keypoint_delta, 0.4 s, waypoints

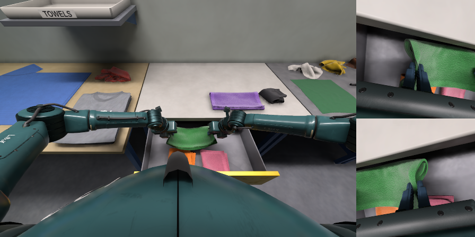R 175 570 376, -25 91 32, 97 24 8, 10. L -38 567 375, 26 92 30, 96 -25 -8, 6. Base. Head 0 50. Camera 1308, 0 77 64, 100 0 0

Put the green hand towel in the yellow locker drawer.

R499522519506501503497498502 L502522519493501503501498502
